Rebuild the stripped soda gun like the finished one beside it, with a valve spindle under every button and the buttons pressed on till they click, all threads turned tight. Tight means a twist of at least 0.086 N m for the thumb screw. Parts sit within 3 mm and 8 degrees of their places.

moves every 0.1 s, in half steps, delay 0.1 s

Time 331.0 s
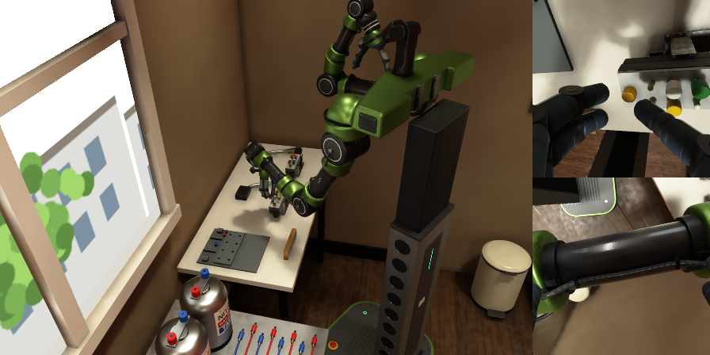C535 R595679677500600500429500571126t500425646i512574647m488574647e561704707 L487819665508595470551522583020t500519646i512482646m488482646e529780602

L383510421502510516500
L383520421502510516500
L383532422502510516500
L386544424502510516500
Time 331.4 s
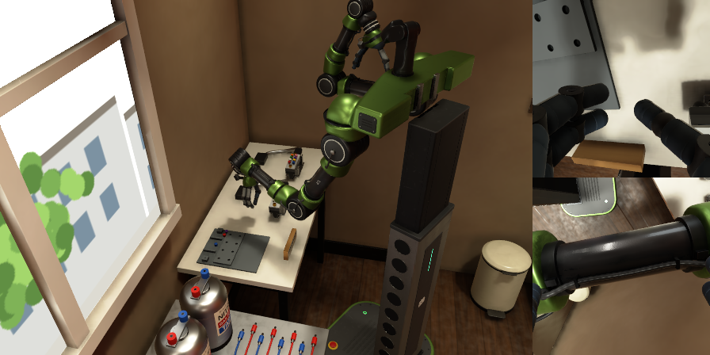C535 R594679677500600500429500571126t500425646i512574647m488574647e561704707 L470820654499596471554525581020t500519646i512482646m488482646e523780598

L390554425504510516500
L395562428504510516500
L400562433504510516500
L410562440503510514500
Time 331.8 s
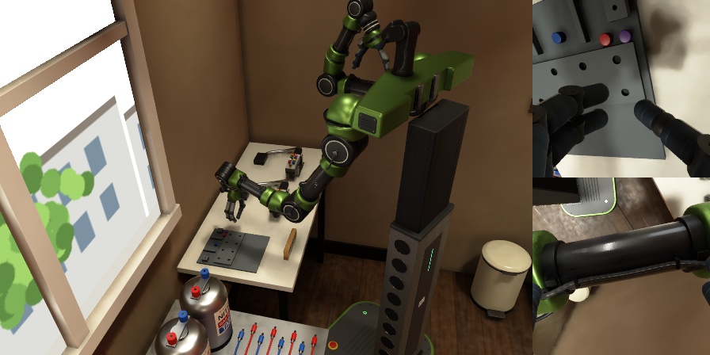C535 R594679677500600500429500571126t500425646i512574647m488574647e561704707 L448830640489596474556528578020t500519646i512482646m488482646e518779594

L435558455503508512500
L462550471
L482532486
L494516493
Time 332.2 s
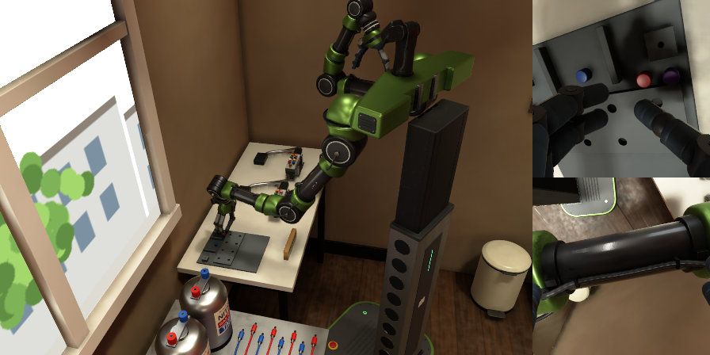C535 R594679677500600500429500571126t500425646i512574647m488574647e561704707 L437840633482595476558530576020t500519646i512482646m488482646e514777592

hold
hold
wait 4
L504496501
hold
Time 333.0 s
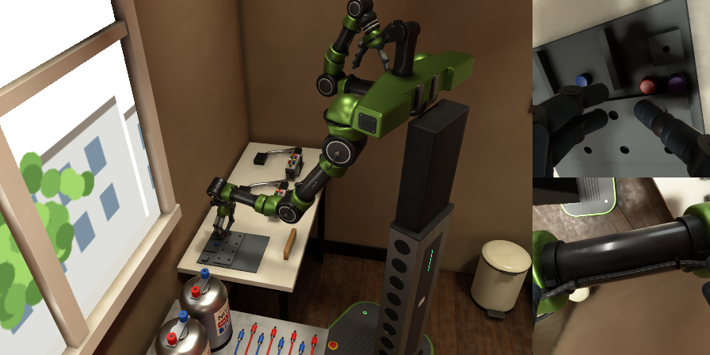C535 R594679677500600500429500571126t500425646i512574647m488574647e561704706 L437841632482595476558530576020t500519646i512482646m488482646e513777591

hold
L502498500
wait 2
L504506501
L504512501
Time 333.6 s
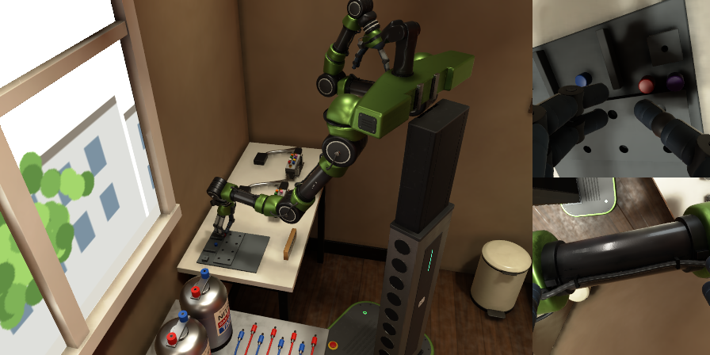C535 R594679677500600500429500571126t500425646i512574647m488574647e561704706 L437841633482595476558530576020t500519646i512482646m488482646e513777591

L504518501
L502518500
L498512500
L492506502
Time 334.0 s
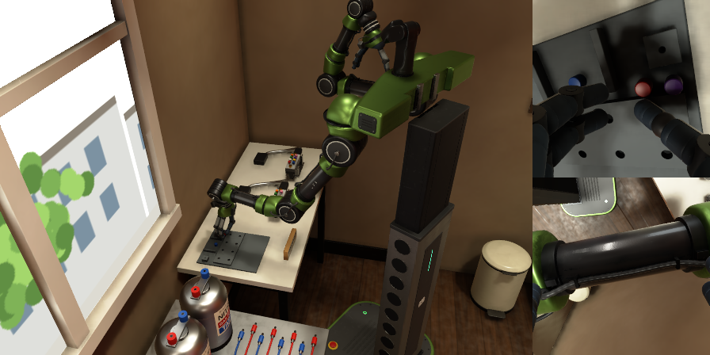C535 R594679677500600500429500571126t500425646i512574647m488574647e561704706 L437844633482595476558530576020t500519646i512482646m488482646e513777592

L486500503500500502500
L484498504
L484498504
L483498504
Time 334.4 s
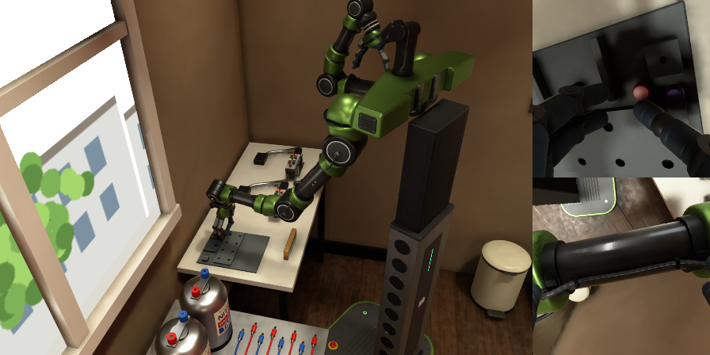C535 R594679677500600500429500571126t500425646i512574647m488574647e561704706 L436845633482595476557531576020t500519645i512482646m488482646e511776592

L484498504
L484498504
hold
hold
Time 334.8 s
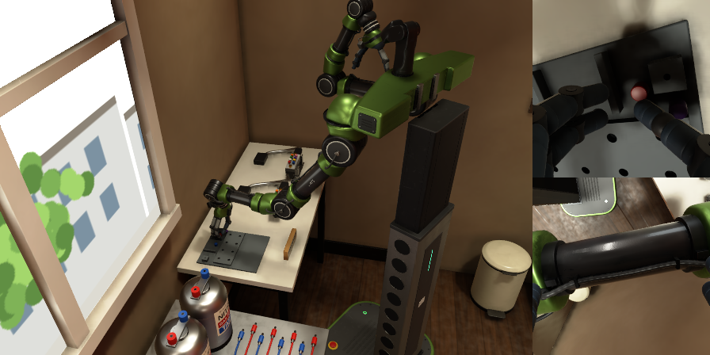C535 R594679677500600500429500571126t500425646i512574647m488574647e561704706 L433845634481595476557531576020t500519645i512482646m488482646e508774594

hold
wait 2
L500498494
L498498490
L494498491
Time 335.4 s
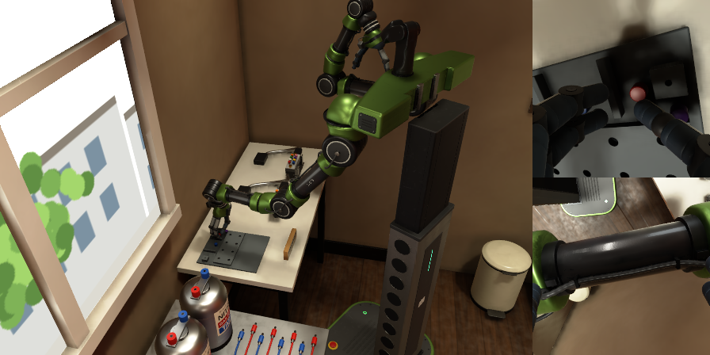C535 R594679677500600500429500571126t500425646i512574647m488574647e561704706 L431845634481595476557531576020t500519645i512482646m488482646e508773594

L489498499
L486498503
L485496506
L485498508
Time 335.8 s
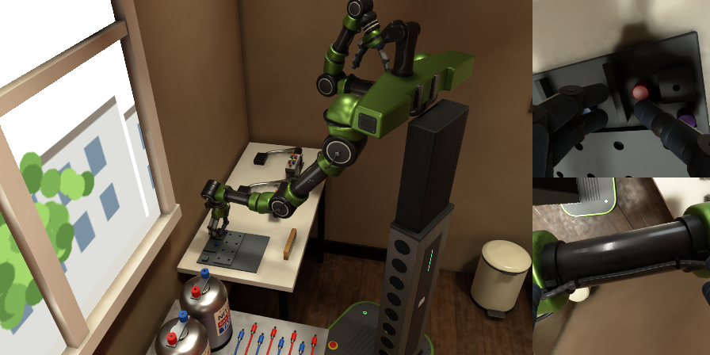C535 R594679677500600500429500571126t500425646i512574647m488574647e561704706 L430845634481595476557531576020t500519645i512482646m488482646e506772594

L485498508
L485496508
L487496505
L493494504
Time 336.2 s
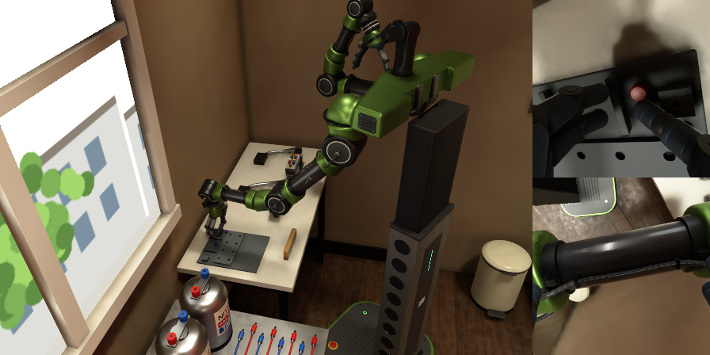C535 R594679677500600500429500571126t500425646i512574647m488574647e561704706 L427845635481595476557531576020t500519645i512482646m488482646e503769596

L498488500
L502482501
L502474501
L503476503503494503500t500496499i500502500m500502500
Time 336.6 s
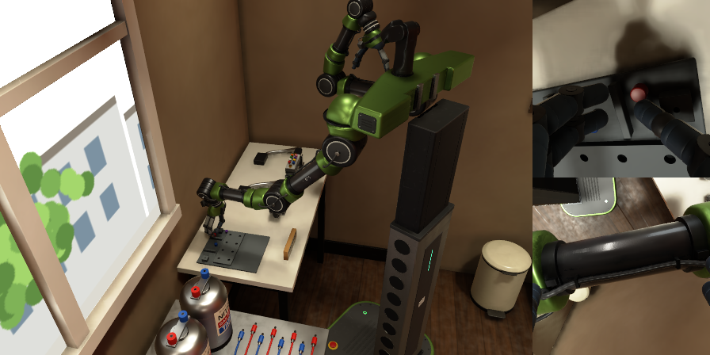C535 R594679677500600500429500571126t500425646i512574647m488574647e561704706 L426844636481595476557531576020t500519645i512482646m488482646e502768596

L503484503506488507500t500499500i500501500m500501500
L501490506509480512500t500497499i500502500m500502500
L501492506513472517500t500501500i500500501m500499500
L501494506514468521500m500499500
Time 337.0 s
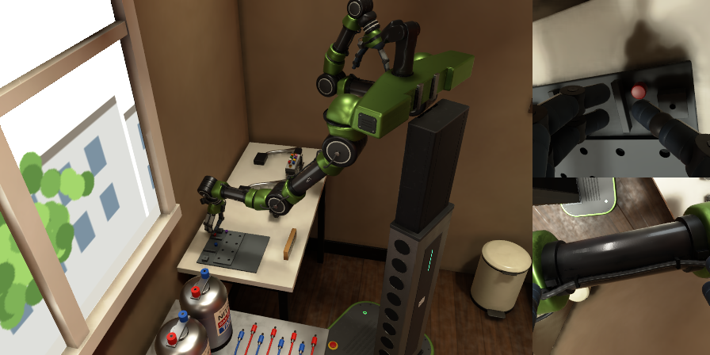C535 R594679677500600500429500571126t500425646i512574647m488574647e561704706 L425841636479595477552530580017t500517645i512483646m488484646e504770595

L502496508514464523500
L502498508515464525500
L502500510513464526500
L502500510511464528500i500500499
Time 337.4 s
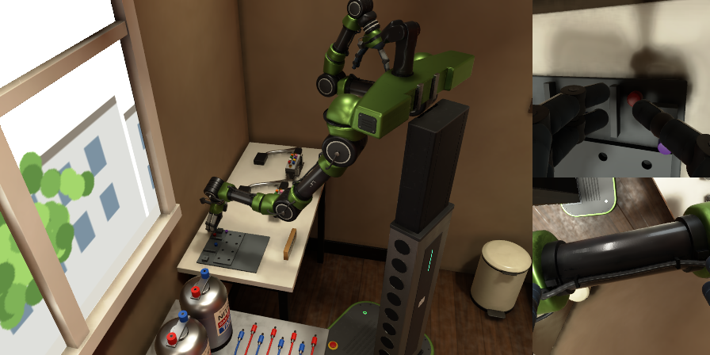C535 R594679677500600500429500571126t500425646i512574647m488574647e561704706 L425840638472594480532529590018t500518645i512483647m488483646e511776592

L501502510509462529500
L502504508507462529500
L502506508505462530500
L503506505503466528500
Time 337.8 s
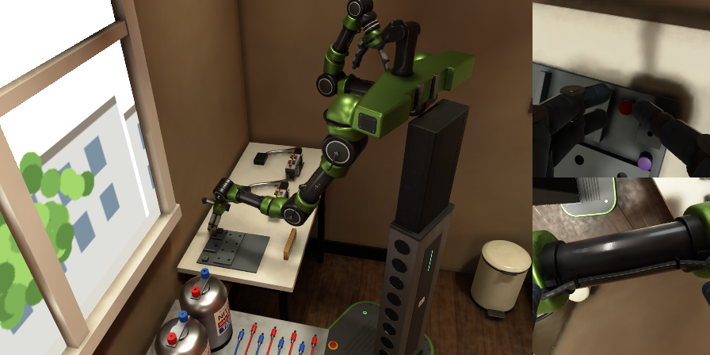C535 R594679677500600500429500571126t500425646i512574647m488574647e561704706 L425841639462590477507527596018t500518645i512483646m488483646e519780590

L501506506500470525500
L503508503501476518500
L501510504500482515500
hold
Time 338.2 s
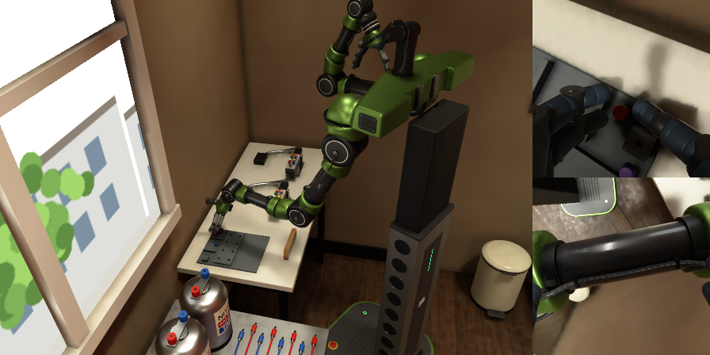C535 R594679677500600500429500571126t500425646i512574647m488574647e561704706 L425842640455584471486526596018t500518645i512483646m488483646e523782591

L502504500
hold
hold
hold
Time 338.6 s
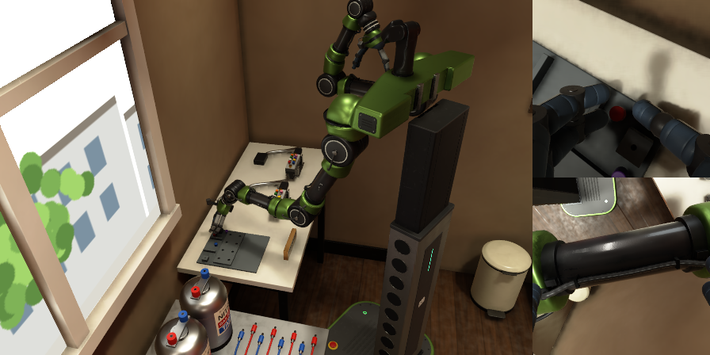C535 R594679677500600500429500571126t500425646i512574647m488574647e561704706 L424843640453582468481525595018t500518645i512483646m488483646e524782591

L501500498500494500500t500499500i500502500m500502500
L501502496500486502500t500498500
L501504496500476502500
L500506494500468500500
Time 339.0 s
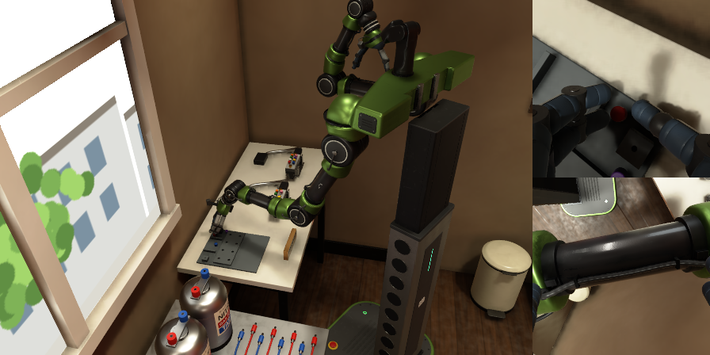C535 R594679677500600500429500571126t500425646i512574647m488574647e561704706 L424844640454582467478525594016t500517645i512484646m488484646e524782591

L500506494500464500500t500501500i500499500m500499500
L500506494500466500500t500498500i500502500m500502500
L503512495500476500500t500494498i500504499m500504499
L501516496500486500500
